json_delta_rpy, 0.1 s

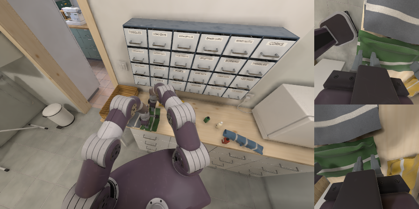R 565 -190 40, 2 5 -100, 84 -55 -1, 26. L 422 -90 40, -3 -4 -100, 84 -54 -1, 26. Base. Head -20 52. Camera 15 -27 828, 58 -21 -78, -34 -94 0

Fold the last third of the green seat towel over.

{"right": {"position": {"x": 0.2, "y": 0.6, "z": -5.6}}, "left": {"position": {"x": 0.3, "y": 0.7, "z": -5.5}}}
